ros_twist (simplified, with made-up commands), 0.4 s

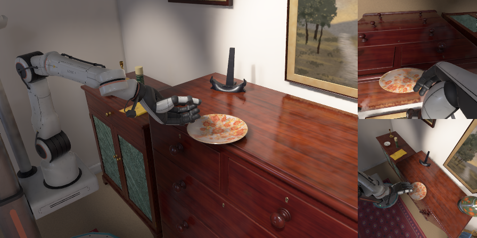R 439 -520 1325, 83 -55 -2, 24 40 -88, 48, tips 21 31 176, 30 101 178, 5 101 178, -18 102 172, -39 105 155. Camera -141 -1214 1753, 53 72 -46, 79 -61 -6

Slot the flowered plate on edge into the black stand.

twist: {linear: {x: -0.047, y: 0.009, z: -0.007}, angular: {x: -0.49, y: 0.54, z: 0.64}}
gripper: {position: 0.048}
thumb: {thumb_x: 0.000, thumb_y: 0.000, thumb_z: 0.000}
index: {index_x: 0.000, index_y: 0.000, index_z: 0.000}
middle: {middle_x: 0.000, middle_y: 0.000, middle_z: 0.000}
ring: {ring_x: 0.000, ring_y: 0.000, ring_z: 0.000}
little: {little_x: 0.000, little_y: 0.000, little_z: 0.000}
